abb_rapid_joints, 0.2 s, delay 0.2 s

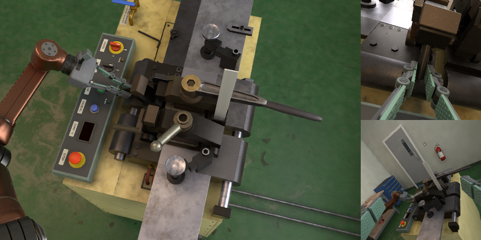R joints 37 26 3 103 -75 79 -23, 497 -55 1341, 6 100 -7, 95 -8 -30, 138. L joints -29 47 41 61 -63 80 -99, 271 714 948, 76 -40 -51, -46 -89 0, 17. Torso joints 506. Camera 319 149 2067, 9 35 -93, 97 -24 0
T_ROB_R: MoveAbsJ [36.8,26.3,3.3,103.5,-74.7,78.5,-22.6], vmax, fine, tool0;
T_ROB_R: g_MoveTo 138.0;
T_ROB_L: MoveAbsJ [-28.6,46.7,40.6,61.1,-63.1,80.1,-98.9], vmax, fine, tool0;
T_ROB_L: g_MoveTo 17.2;
Set_torso [506.3];

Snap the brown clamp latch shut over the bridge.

T_ROB_R: MoveAbsJ [36.7,26.4,3.4,103.5,-74.6,78.6,-22.7], vmax, fine, tool0;
T_ROB_L: MoveAbsJ [-30.9,48.2,41.2,65.6,-64.0,78.6,-94.4], vmax, fine, tool0;
T_ROB_L: g_MoveTo 0.0;
